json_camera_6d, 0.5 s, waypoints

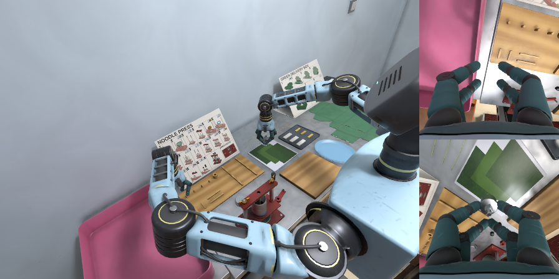R 299 3 1049, 18 78 60, 95 3 -32, 23, tips 18 -20 130, 19 19 131, -19 3 131, -19 -7 130. L -122 231 825, 17 77 61, 69 -54 49, 28, tips 18 22 131, 19 -22 131, -19 -23 131, -19 23 131. Base. Camera 832, -17 -78 -61
{"right": {"position": [0.299, 0.003, 1.049], "rotation": [0.266, -0.628, 0.731, 0.947, 0.031, -0.318], "gripper": 0.023, "thumb": [0.018, -0.020, 0.130], "index": [0.019, 0.019, 0.131], "middle": [-0.019, 0.003, 0.131], "ring": [-0.019, -0.007, 0.130]}, "left": {"position": [-0.122, 0.231, 0.825], "rotation": [-0.704, -0.334, 0.626, 0.688, -0.537, 0.488], "gripper": 0.028, "thumb": [0.018, 0.022, 0.131], "index": [0.019, -0.022, 0.131], "middle": [-0.019, -0.023, 0.131], "ring": [-0.019, 0.023, 0.131]}, "base": [0.000, 0.000, 0.000]}

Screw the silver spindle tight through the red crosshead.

{"right": {"position": [0.263, 0.038, 0.949], "rotation": [-0.633, -0.377, 0.676, 0.751, -0.509, 0.420], "gripper": 0.008, "thumb": [0.018, -0.002, 0.123], "index": [0.019, -0.009, 0.117], "middle": [-0.019, -0.024, 0.112], "ring": [-0.019, 0.019, 0.114]}, "left": {"position": [-0.122, 0.231, 0.825], "rotation": [-0.702, -0.328, 0.632, 0.690, -0.534, 0.489], "gripper": 0.029, "thumb": [0.018, 0.022, 0.131], "index": [0.019, -0.022, 0.131], "middle": [-0.019, -0.022, 0.131], "ring": [-0.019, 0.023, 0.131]}, "base": [0.000, 0.000, -0.001]}
